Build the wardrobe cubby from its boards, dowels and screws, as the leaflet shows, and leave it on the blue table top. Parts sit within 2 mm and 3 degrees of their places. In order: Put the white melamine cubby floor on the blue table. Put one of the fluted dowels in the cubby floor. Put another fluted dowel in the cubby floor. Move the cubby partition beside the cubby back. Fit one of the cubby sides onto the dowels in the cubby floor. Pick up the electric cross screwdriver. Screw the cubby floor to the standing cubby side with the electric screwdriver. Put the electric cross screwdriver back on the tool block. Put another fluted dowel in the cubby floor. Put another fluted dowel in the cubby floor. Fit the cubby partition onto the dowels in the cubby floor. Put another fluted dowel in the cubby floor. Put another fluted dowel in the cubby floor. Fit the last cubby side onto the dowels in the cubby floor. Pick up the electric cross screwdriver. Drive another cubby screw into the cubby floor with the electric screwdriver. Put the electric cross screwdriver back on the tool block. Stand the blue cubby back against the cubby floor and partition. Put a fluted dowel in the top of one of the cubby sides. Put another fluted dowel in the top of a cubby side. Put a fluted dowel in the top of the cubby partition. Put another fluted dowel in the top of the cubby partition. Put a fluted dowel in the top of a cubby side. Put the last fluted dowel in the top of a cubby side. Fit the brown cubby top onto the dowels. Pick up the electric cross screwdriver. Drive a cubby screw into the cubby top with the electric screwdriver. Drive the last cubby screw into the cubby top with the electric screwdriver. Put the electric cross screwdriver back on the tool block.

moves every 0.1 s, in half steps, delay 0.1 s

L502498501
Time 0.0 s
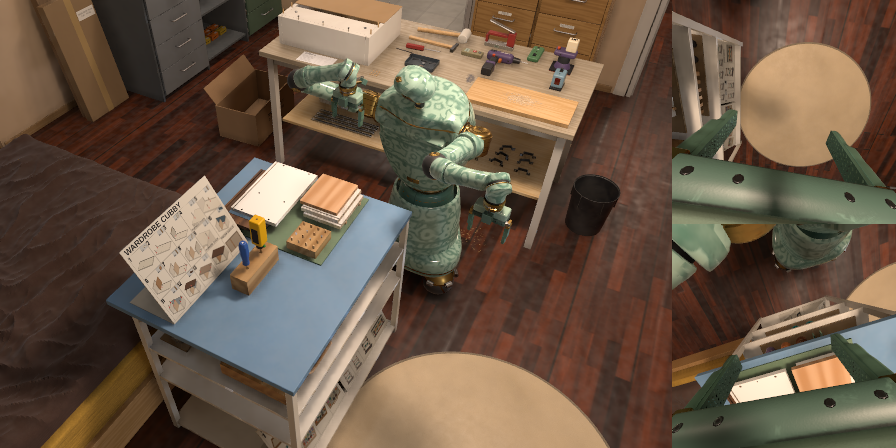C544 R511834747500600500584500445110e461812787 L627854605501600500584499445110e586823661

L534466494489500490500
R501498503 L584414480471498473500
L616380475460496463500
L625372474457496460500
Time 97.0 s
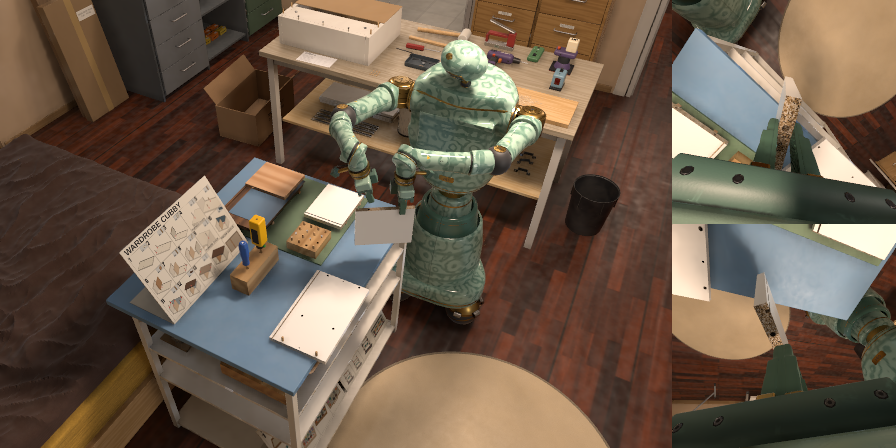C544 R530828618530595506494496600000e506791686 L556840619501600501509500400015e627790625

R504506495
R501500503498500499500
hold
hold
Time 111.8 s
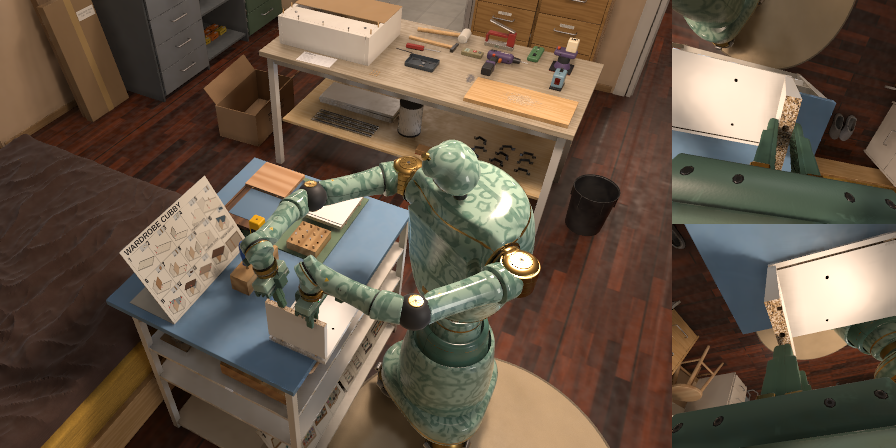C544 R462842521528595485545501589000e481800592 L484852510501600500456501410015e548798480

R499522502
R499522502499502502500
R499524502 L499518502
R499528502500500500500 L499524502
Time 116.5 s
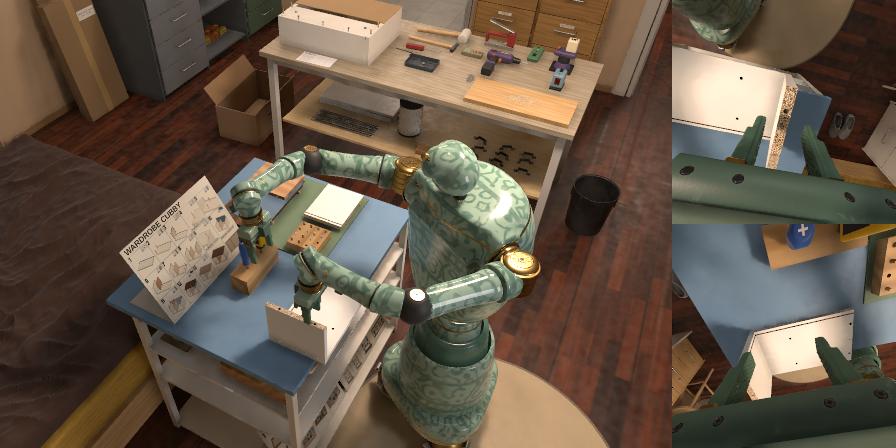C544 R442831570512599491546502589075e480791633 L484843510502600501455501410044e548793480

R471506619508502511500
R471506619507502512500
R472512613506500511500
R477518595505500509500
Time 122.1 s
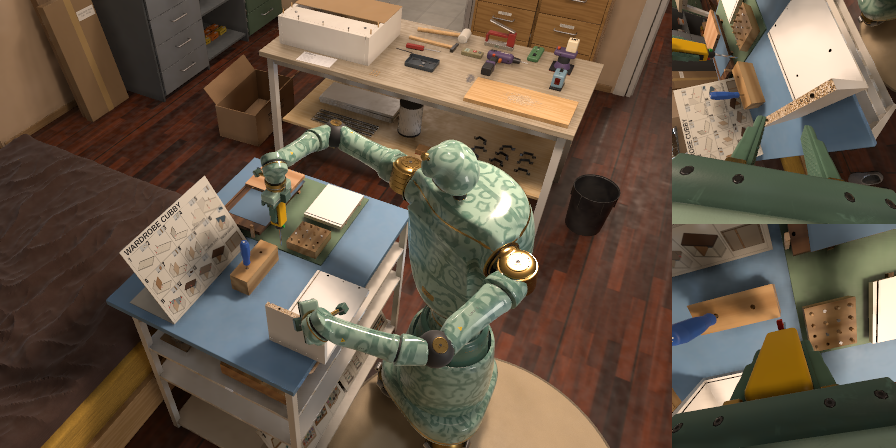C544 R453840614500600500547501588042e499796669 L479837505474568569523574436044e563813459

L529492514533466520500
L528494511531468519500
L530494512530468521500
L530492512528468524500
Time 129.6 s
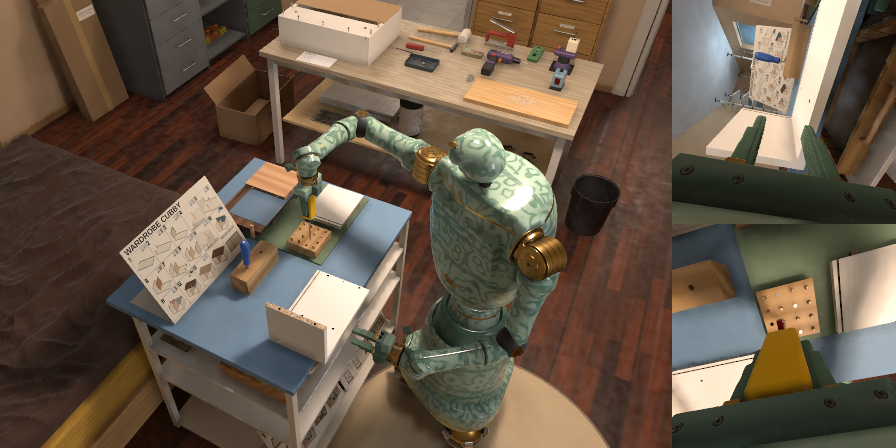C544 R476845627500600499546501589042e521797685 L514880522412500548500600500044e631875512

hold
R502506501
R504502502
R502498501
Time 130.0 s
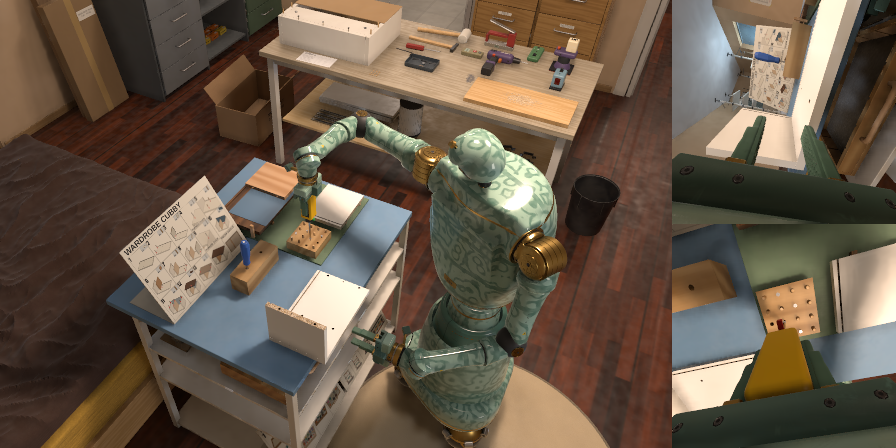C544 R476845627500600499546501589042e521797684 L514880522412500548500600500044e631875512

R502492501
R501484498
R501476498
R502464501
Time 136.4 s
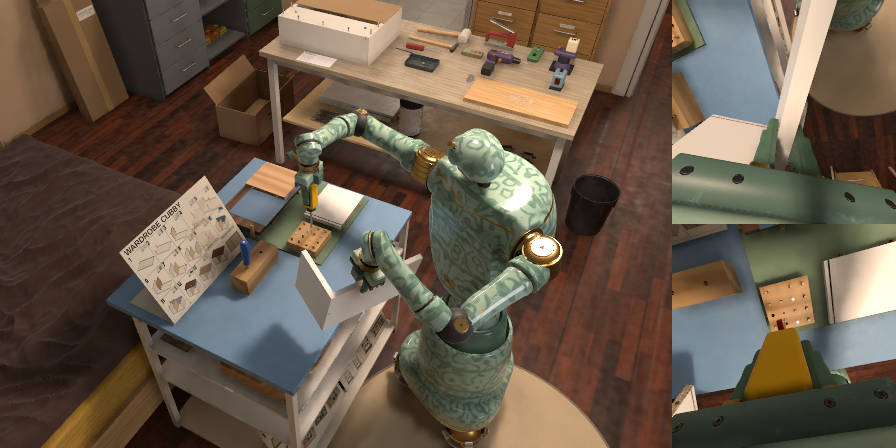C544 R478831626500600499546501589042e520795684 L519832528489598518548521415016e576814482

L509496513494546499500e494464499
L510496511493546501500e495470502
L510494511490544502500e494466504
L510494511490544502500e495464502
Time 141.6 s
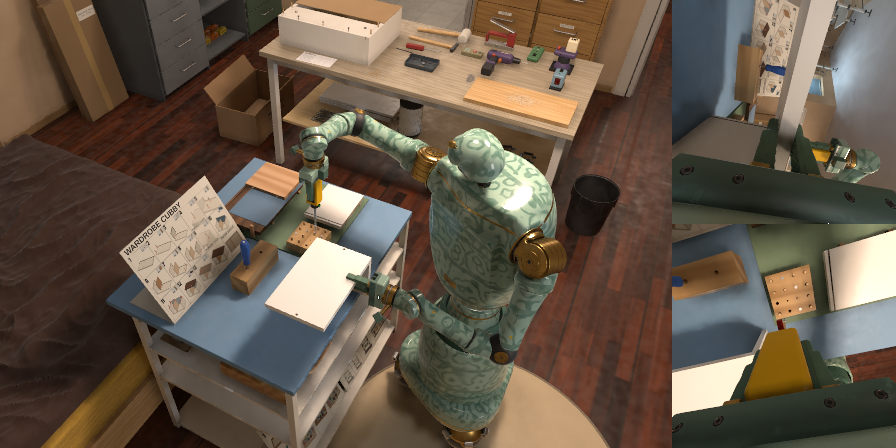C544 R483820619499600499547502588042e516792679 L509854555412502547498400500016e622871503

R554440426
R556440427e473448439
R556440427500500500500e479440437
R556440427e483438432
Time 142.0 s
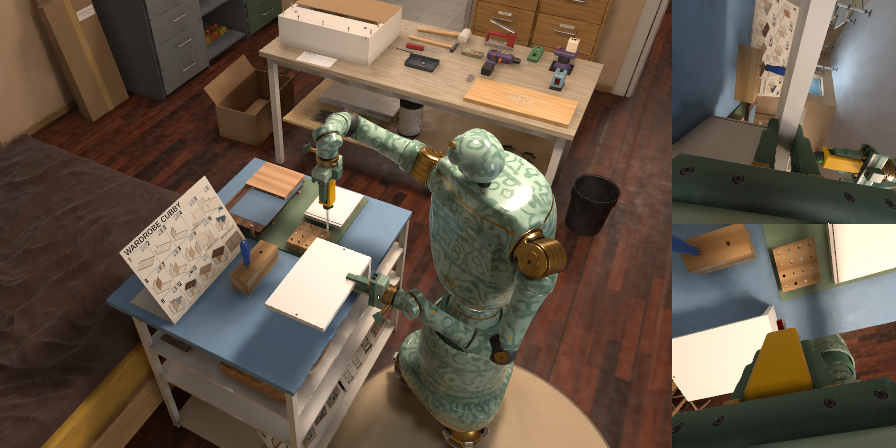C544 R494807602499600499548501588042e509784667 L509854555412502547498400500016e622871502

R554444426499502502500e489436429
R548468436
R540496452
R523522473
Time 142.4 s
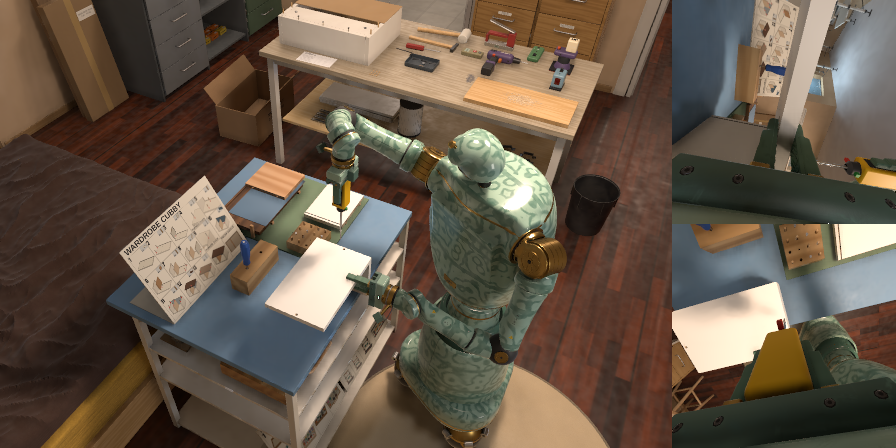C544 R505796587498600500548501587042e505773653 L509854555412502547498400500016e622871503

R511534490
R505524498
hold
hold
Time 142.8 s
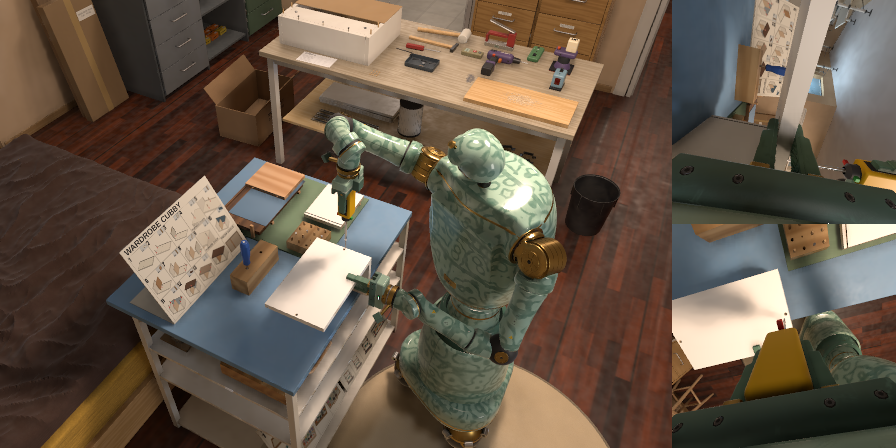C544 R508802583498600499548501587042e503776649 L509853555412502547498400500016e622871502

hold
hold
hold
R504498502
hold
R504500502
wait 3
R500504504
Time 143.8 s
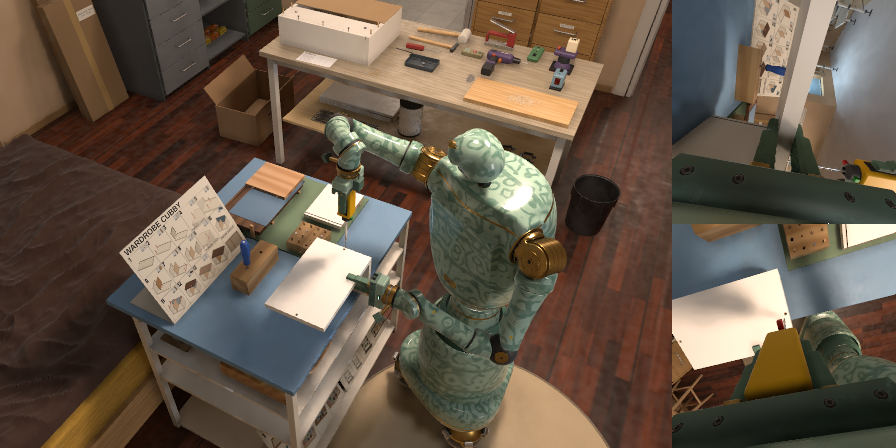C544 R508801583498600499548501587042e503776650 L509854555412502547498400500016e622871502

R498508510
R497508512
R498508510
R500510504
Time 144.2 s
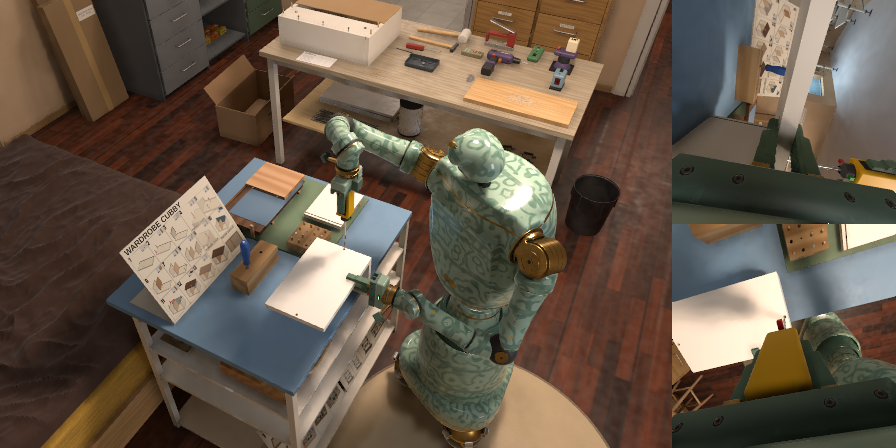C544 R507803585498600499549502587042e503778652 L509853555412502547498400500016e622871502

R504510502
R504510502
R502512501
R502508501
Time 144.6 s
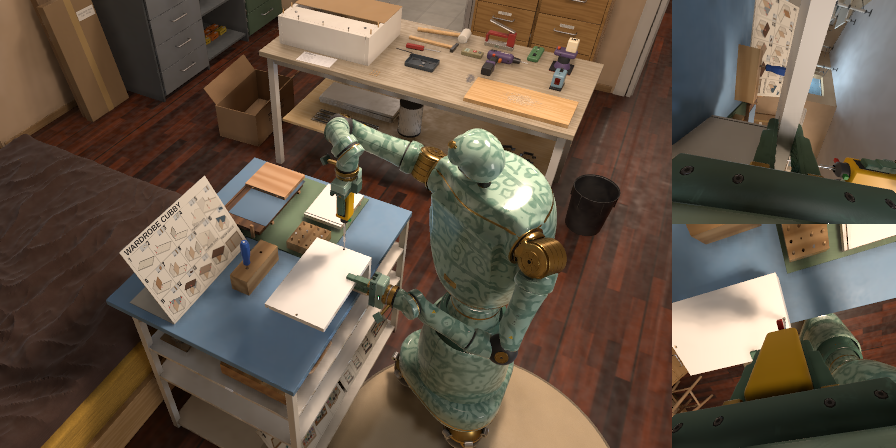C544 R507806585498600499549501587042e503779652 L509854555412502547498400500016e622871502

hold
hold
R504504500
R504512500
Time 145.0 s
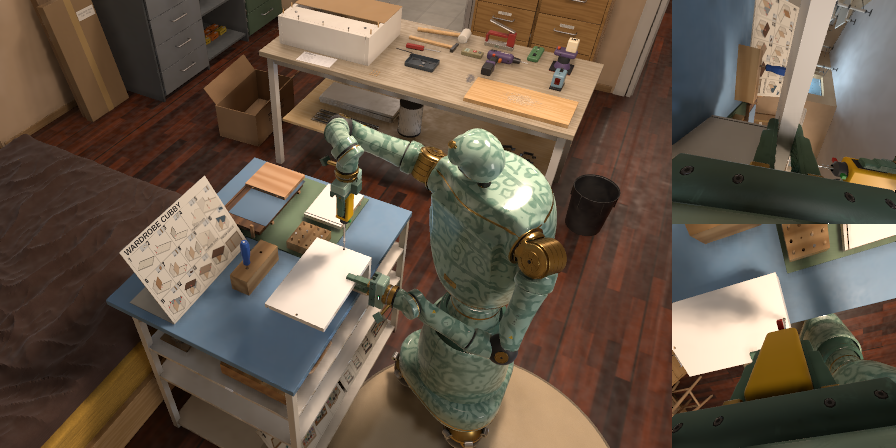C544 R507806585498600499549501587042e503780653 L509854555412502547498400500016e622871502

R502514501
R502512501
R504514502
R504514502
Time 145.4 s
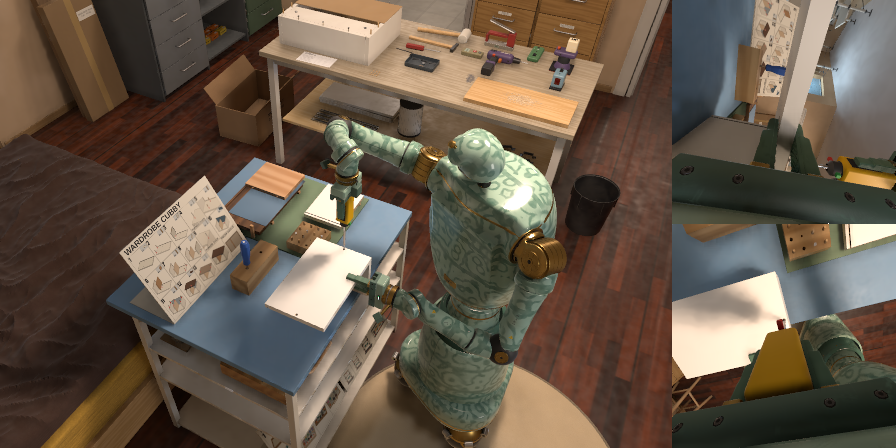C544 R507809585498600499549501587042e503781653 L509854555412502547498400500016e622871502

R502512501
hold
hold
hold
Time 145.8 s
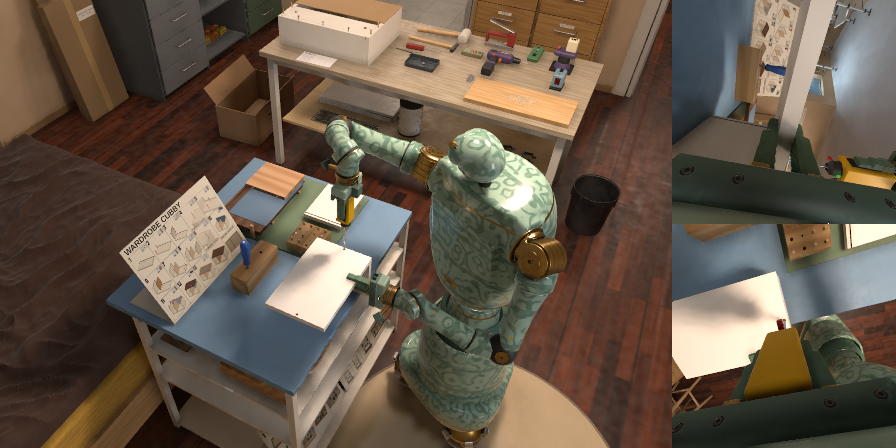C544 R507810585498600499548502588042e503782653 L509854555412502547498400500016e622871502

hold
R502516501
R502520501
R502524501
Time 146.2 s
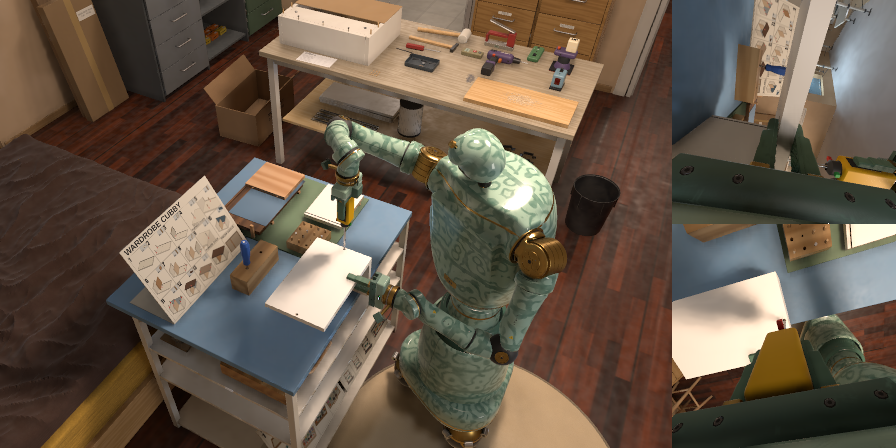C544 R507810585497600499548502588042e503782653 L509854555412502547498400500016e622871502

R499526502
R499528502
hold
hold
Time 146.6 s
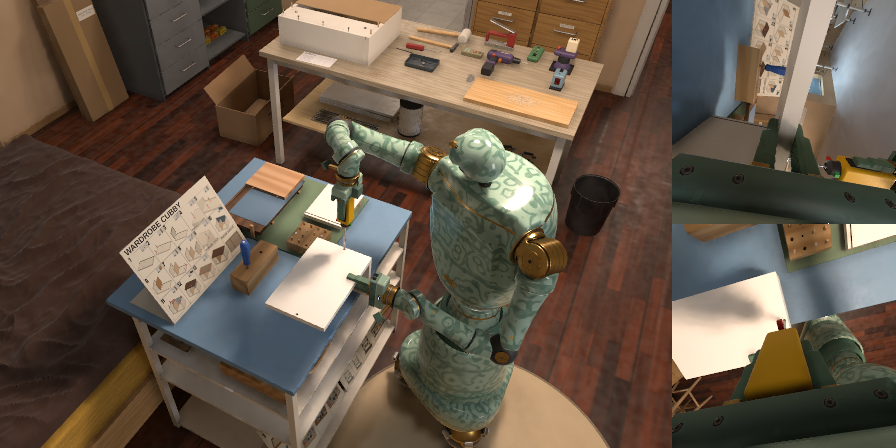C544 R507810585497600499548502588042e503782653 L509854555412502547498400500016e622871502

R500528500
hold
R500528500
hold
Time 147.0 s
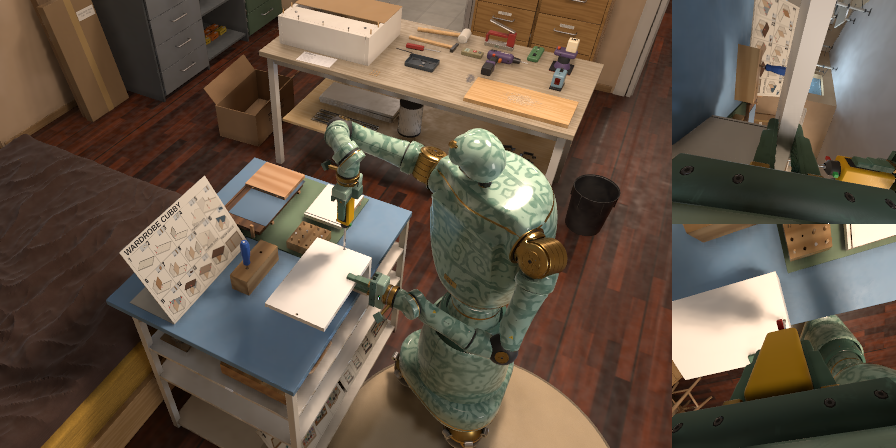C544 R507810585497600499548502588042e503782653 L509854555412502547498400500016e622871502

R499528502
hold
R500528500
R500528500
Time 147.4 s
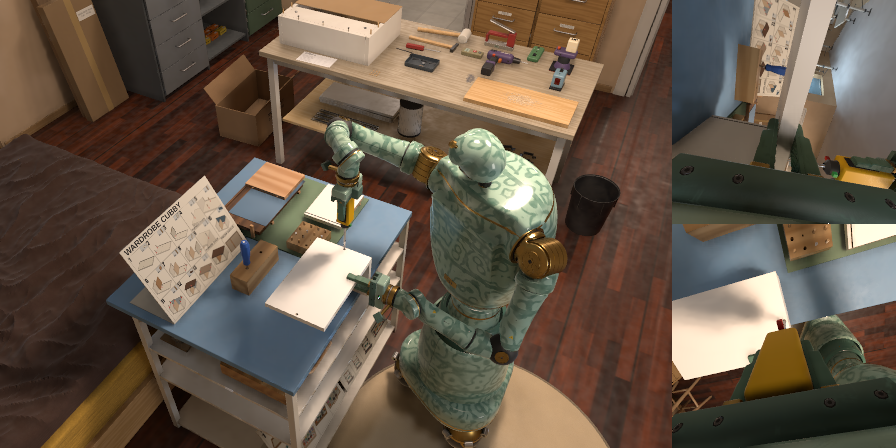C544 R507811585497600499548502588042e502783653 L509854555412502547498400501016e622871502

hold
R499528502
hold
R500528500
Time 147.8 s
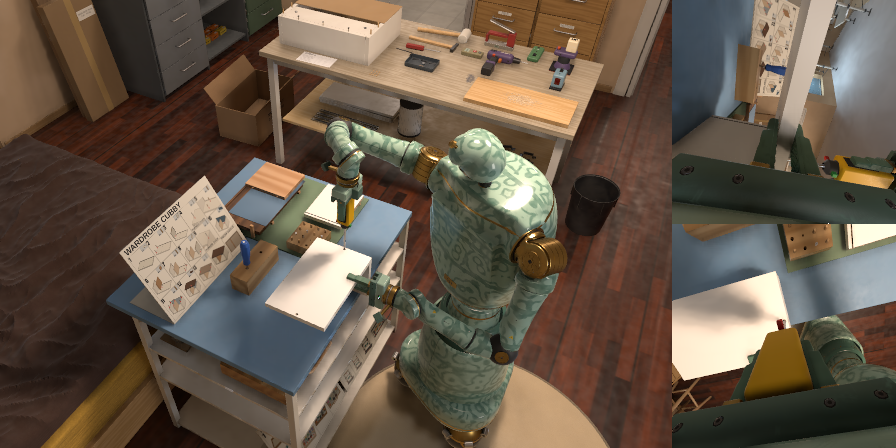C544 R507811585497600499548502588042e502783653 L509854555412502547498400501016e622871502

R500528500
R500528500
hold
R499528502
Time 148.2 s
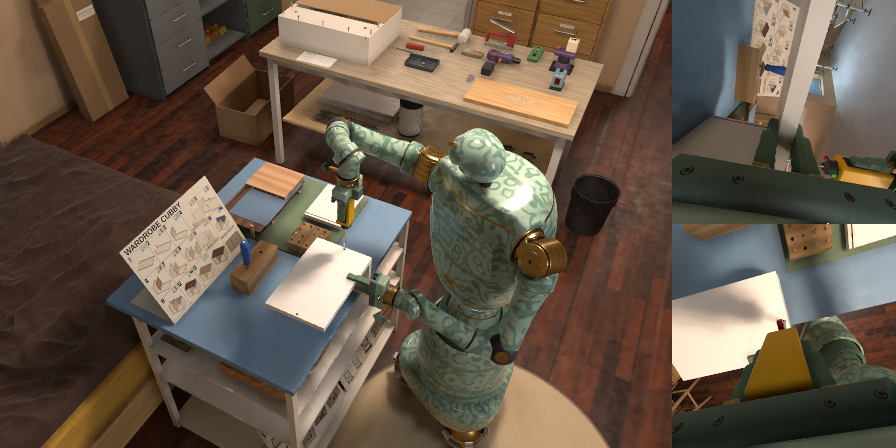C544 R507812585497600499548502588042e502783653 L509854555412502547498400501016e622871502

R499528502
R500528500
R500528500
hold
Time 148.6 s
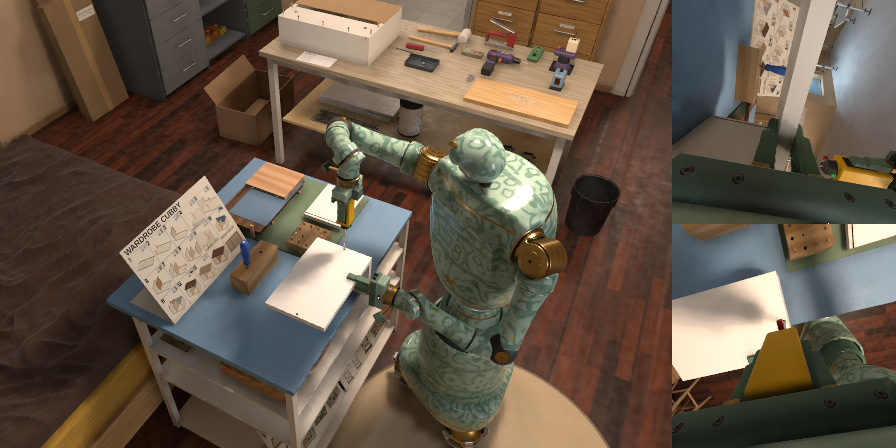C544 R507812585497600499548502588042e502783653 L509854555412502547498400501016e622871502

R500528500
R500528500
R498528499
hold
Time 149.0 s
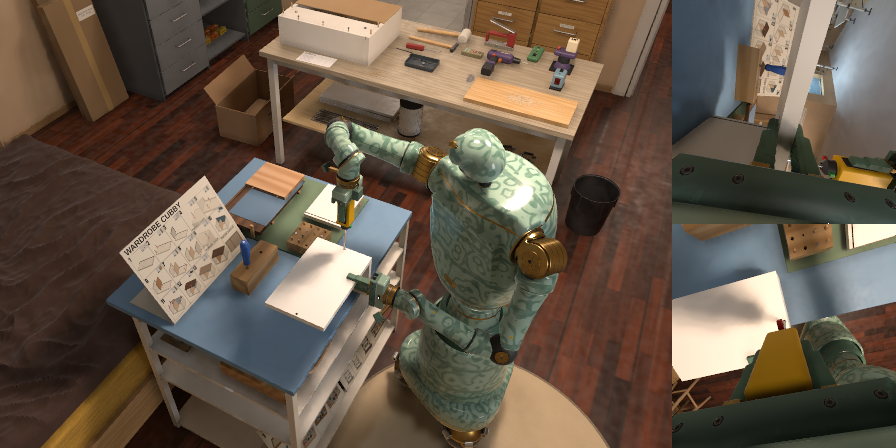C544 R507812585497600500548502588042e502783653 L509853555412502547498400501016e622871502

R499528502
R499528502
R500528500
R498528499
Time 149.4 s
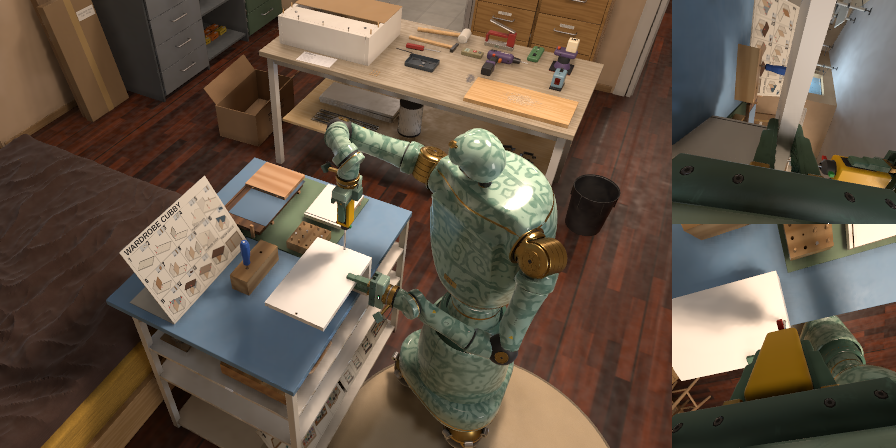C544 R507813585497600499547502588042e502784653 L509853555412502547498400501016e622871502

R498528499
hold
R500528500
R500528500
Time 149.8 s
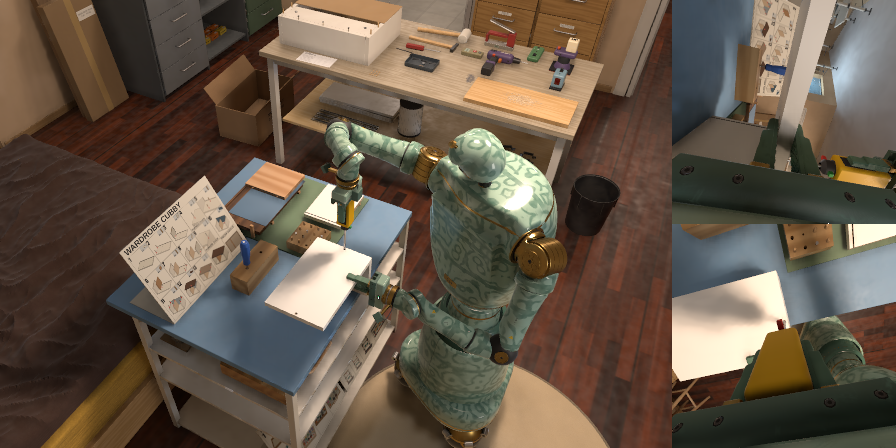C544 R507813585498600500547502588042e502784653 L509853555412502547498400501016e622871502

hold
R498530499
hold
hold
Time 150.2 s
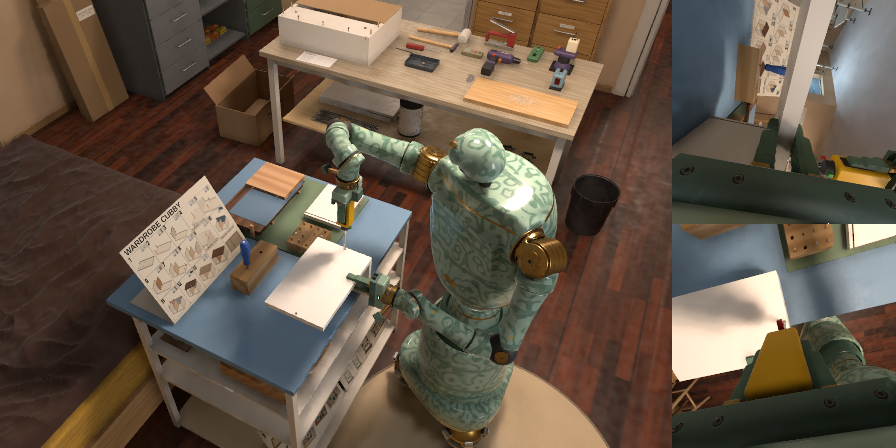C544 R507813585498600500547501588042e502784653 L509853555412502547498400501016e622871502

hold
hold
R499528502
hold
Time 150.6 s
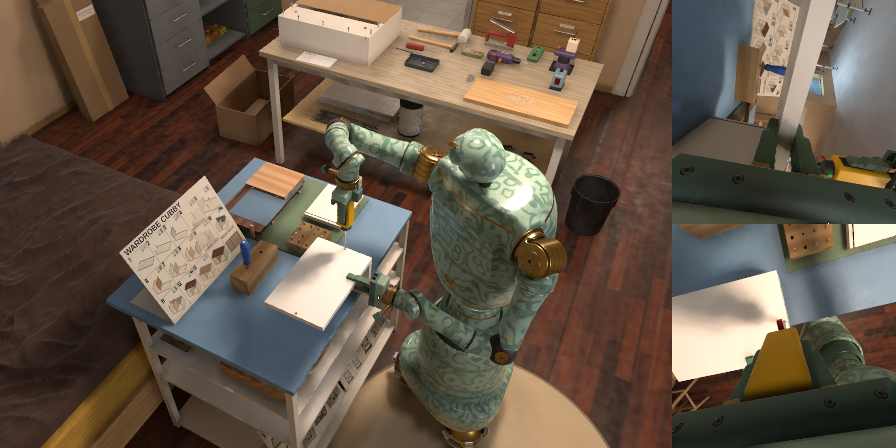C544 R507814585498600500547501588042e502784653 L509853555412502547498400501016e622871502

R498528499
R498528499
R498528499
hold
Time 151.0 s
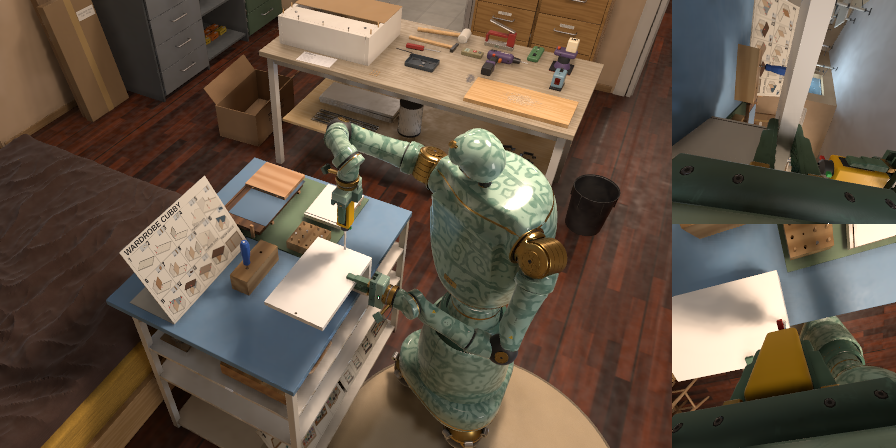C544 R507814585498600500547501588042e502784653 L509853555412502547498400501016e622871502

R498528499
R498528499
hold
R499528502
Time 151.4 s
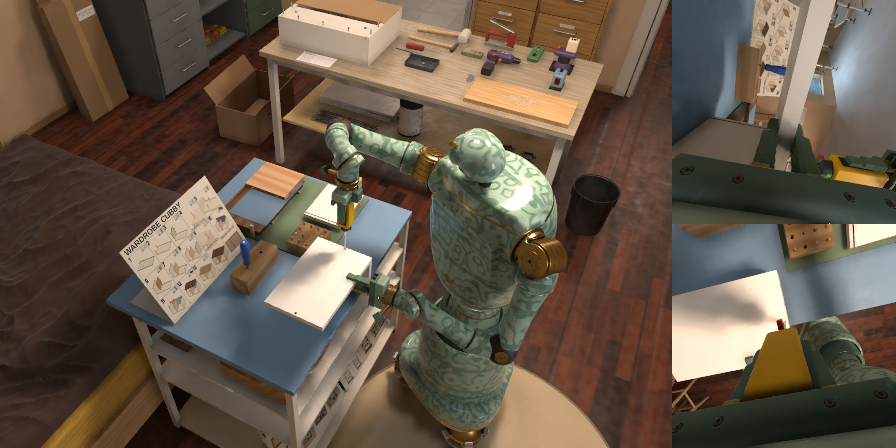C544 R507814585498600500547501588042e502784653 L509853555412502547498400501016e622871502

hold
hold
R498526499
R498526499
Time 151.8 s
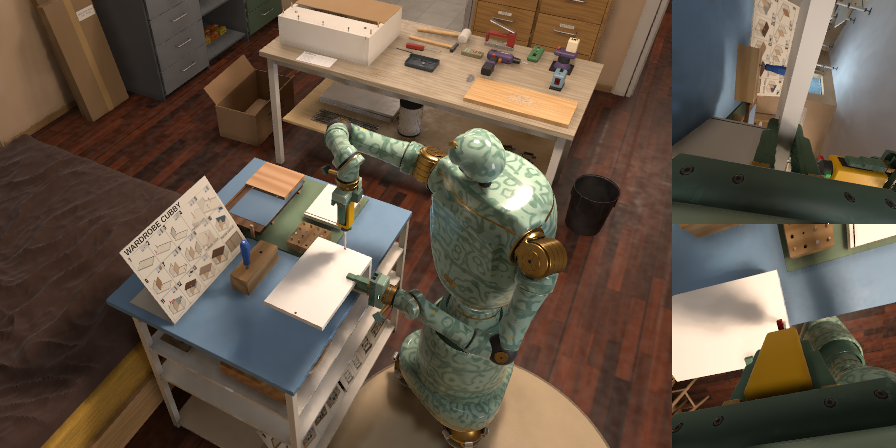C544 R507814585498600499547501588042e502785654 L509853555412502547498400501016e621871502

R498526499
R498528499
hold
hold
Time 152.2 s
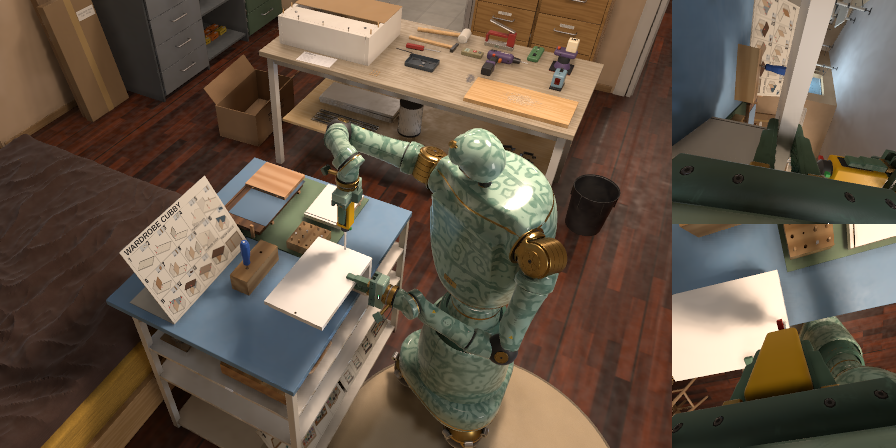C544 R507815585498600500546501589042e502785653 L509853555412502547498400501016e621871502

R497528501
hold
hold
R498530499
hold
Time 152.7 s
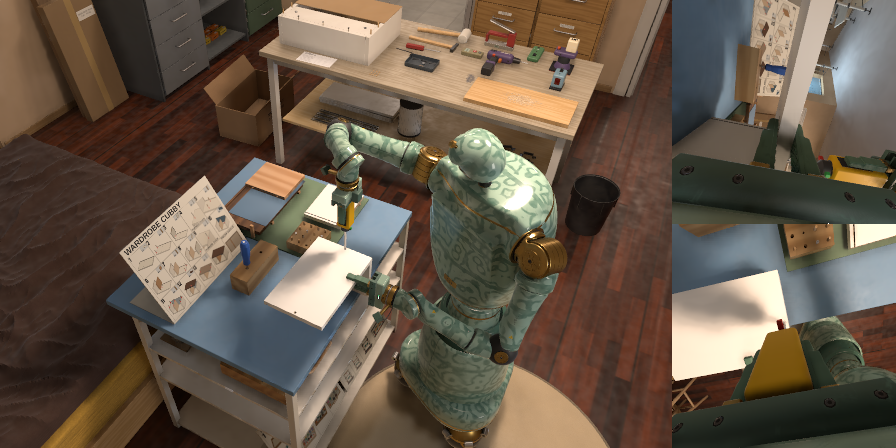C544 R507815586498600500547501589042e502785654 L509853555412502547498400501016e621871502

hold
R499514502 L500480500498498495500
R499498502 L497464501494498489500
R501478503 L498454499495498482500
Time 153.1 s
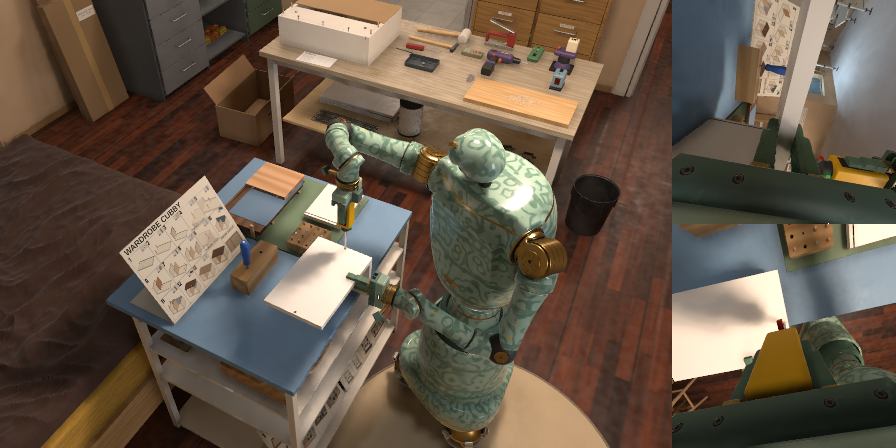C544 R508814586498600500547501588042e502784653 L509853556412504547497400502016e621871503

R500466504 L497456501496496485500
R487464514 L491454505493498486500
R475470526 L486458507491498482500
R468476531 L483460512491498482500e430470518
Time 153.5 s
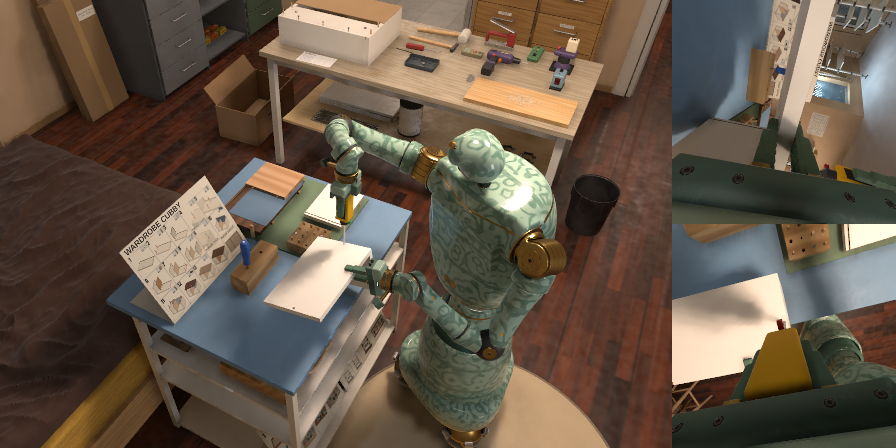C544 R506807587498600499549502587042e503781654 L508844556415525545477403512016e610868504

R468476531 L480466515491500482500
R469474529 L480470515491500481500
R470478526 L476474513491498481500
R483488517502500501500 L474480517490498480500
